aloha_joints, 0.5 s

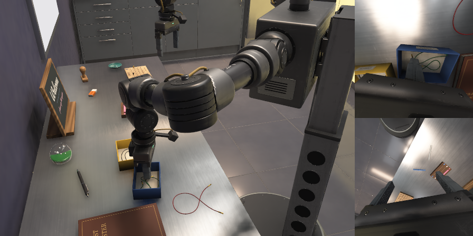R joints 133 -17 -128 74 -47 53 -172, 522 74 247, 0 0 -100, 0 100 0, 110. L joints -9 95 -6 121 -76 -4 147, 309 544 22, 0 0 -100, -44 90 0, 0. Torso joints 711. Camera -167 1124 666, 45 -73 -51, -86 -52 -2
[-0.149, 1.650, -0.102, 2.110, -1.319, -0.064, 2.565, 0.00, 2.321, -0.304, -2.240, 1.294, -0.825, 0.917, -3.003, 1.00, 0.711]

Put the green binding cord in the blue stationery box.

[-0.149, 1.649, -0.103, 2.108, -1.318, -0.063, 2.563, 0.13, 2.321, -0.304, -2.240, 1.294, -0.825, 0.917, -3.003, 1.00, 0.711]
